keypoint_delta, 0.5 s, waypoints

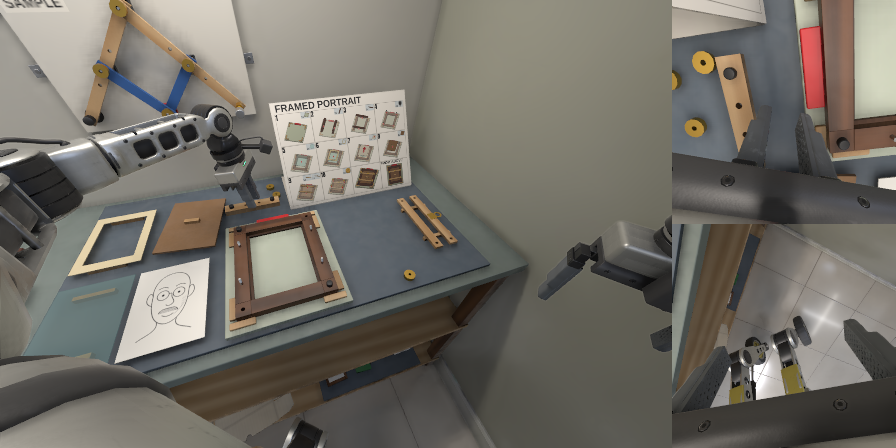R 346 303 147, 0 100 0, 83 0 -56, 110. L -219 398 505, 15 99 4, -5 5 -100, 25. Base. Head 21 44. Camera 478, 0 70 72, 100 0 0

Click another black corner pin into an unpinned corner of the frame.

R500500500 L510516558542491513510495509 B500500500
